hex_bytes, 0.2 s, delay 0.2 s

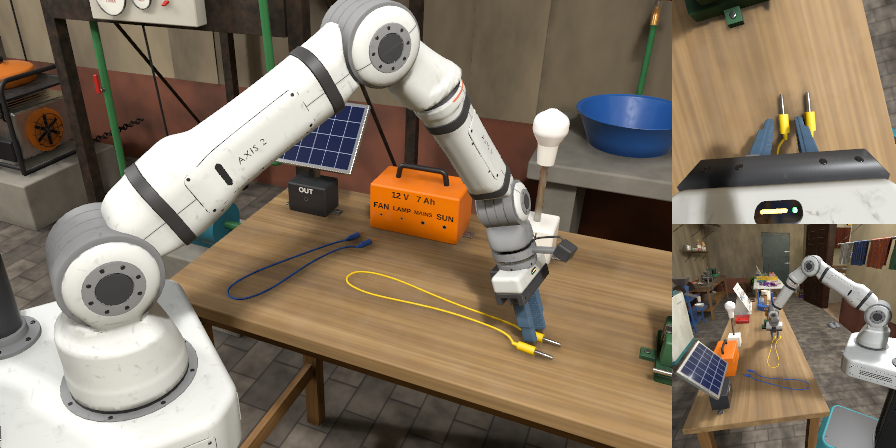R 313 653 823, 28 94 -20, -59 0 -81, 30. Base. Camera 675, -1 48 88, 100 2 0

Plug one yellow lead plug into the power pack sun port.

8067FB7FA800800800FFF800800800
